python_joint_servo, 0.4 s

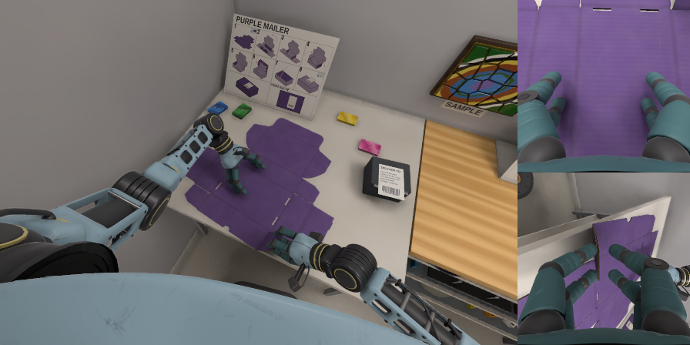R joints -7 40 -50 122 34 -40 -21, 277 1 888, 23 69 -69, 22 65 72, 13, tips 19 -15 131, 19 14 131, -19 14 131, -19 -16 132. L joints 33 12 -20 48 60 -89 -18, 480 132 847, -21 -60 -77, -94 33 0, 100, tips 19 58 131, 19 -58 131, -19 -60 131, -19 59 131. Torso joints 830. Base. Head 13 59. Camera 112 14 1515, 51 12 -85, 23 -97 0
right.servo_j([-0.129, 0.704, -0.879, 2.125, 0.587, -0.703, -0.373])
right.gripper.move(0.013)
right.move_thumb(0.019, -0.015, 0.131)
right.move_index(0.019, 0.014, 0.131)
right.move_middle(-0.019, 0.014, 0.131)
right.move_ring(-0.019, -0.016, 0.132)
left.servo_j([0.573, 0.217, -0.342, 0.836, 1.040, -1.551, -0.314])
left.gripper.move(0.100)
left.move_thumb(0.019, 0.058, 0.131)
left.move_index(0.019, -0.058, 0.131)
left.move_middle(-0.019, -0.060, 0.131)
left.move_ring(-0.019, 0.059, 0.131)
torso.move(0.830)
base.move(0.000, 0.000, 0.000)
head.move(0.235, 1.027)

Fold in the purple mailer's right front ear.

right.servo_j([-0.105, 0.867, -0.948, 2.063, 0.841, -0.430, -0.549])
right.gripper.move(0.011)
right.move_thumb(0.019, -0.014, 0.131)
right.move_ring(-0.019, -0.012, 0.131)
left.servo_j([0.580, 0.205, -0.341, 0.777, 1.042, -1.525, -0.352])
left.move_index(0.019, -0.058, 0.132)
left.move_middle(-0.019, -0.044, 0.134)
left.move_ring(-0.019, 0.037, 0.134)
torso.move(0.828)
